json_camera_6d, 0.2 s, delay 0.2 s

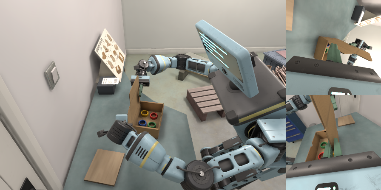R -25 -4 1150, -10 84 -54, -99 -4 12, 6. L -90 140 943, -1 1 100, 0 -100 1, 0. Base. Camera 864, -2 -78 -63
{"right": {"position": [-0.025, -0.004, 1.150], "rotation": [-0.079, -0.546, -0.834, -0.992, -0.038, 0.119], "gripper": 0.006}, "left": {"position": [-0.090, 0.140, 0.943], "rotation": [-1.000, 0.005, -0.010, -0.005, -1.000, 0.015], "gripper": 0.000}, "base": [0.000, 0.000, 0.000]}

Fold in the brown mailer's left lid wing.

{"right": {"position": [-0.025, -0.005, 1.150], "rotation": [-0.079, -0.550, -0.831, -0.992, -0.038, 0.120], "gripper": 0.004}, "left": {"position": [-0.075, 0.115, 0.969], "rotation": [-0.999, 0.035, 0.011, -0.036, -0.997, -0.066], "gripper": 0.000}, "base": [0.000, 0.000, 0.000]}
